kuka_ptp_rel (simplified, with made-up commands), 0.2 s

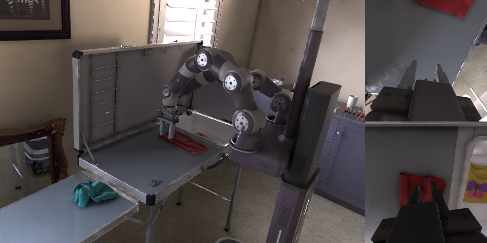R joints -10 62 17 52 -1 41 0, 623 -91 844, 16 2 -99, 18 -98 1, 28. L joints -6 30 28 84 0 38 -85, 484 141 915, -1 0 -100, -100 2 1, 44. Torso joints 716. Base. Camera -365 1322 1580, 50 -78 -37, -81 -58 11

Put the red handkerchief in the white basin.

R: PTP_REL {A1 0.69, A2 -2.69, A3 0.82, A4 2.32, A5 1.33, A6 0.37, A7 -8.57}
R: GRIP(33.2)
L: PTP_REL {A1 -1.16, A2 0.95, A3 -0.33, A4 -1.06, A5 0.01, A6 0.43, A7 1.15}
